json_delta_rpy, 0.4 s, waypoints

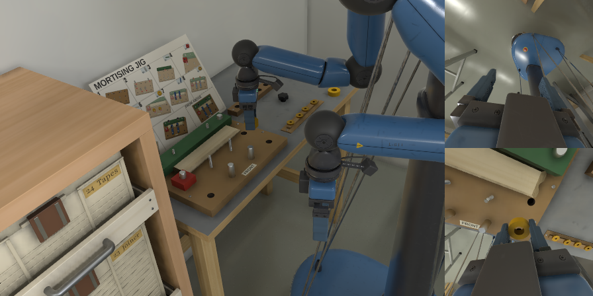R 368 -194 895, 0 -1 -100, 9 -100 1, 43. L 139 216 925, 0 0 -100, 0 -100 0, 94. Base. Camera 126 881 1596, 25 -77 -58, -97 -23 -11

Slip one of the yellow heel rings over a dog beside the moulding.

{"right": {"position": {"x": 26.2, "y": 160.0, "z": 1.9}, "rotation": {"roll": 0.6, "pitch": 0.0, "yaw": 0.0}, "grip": 0.35}, "left": {"position": {"x": 0.0, "y": 0.1, "z": -0.1}}, "base": {"forward": 0.0, "left": -0.1, "turn_left": 0.0}}
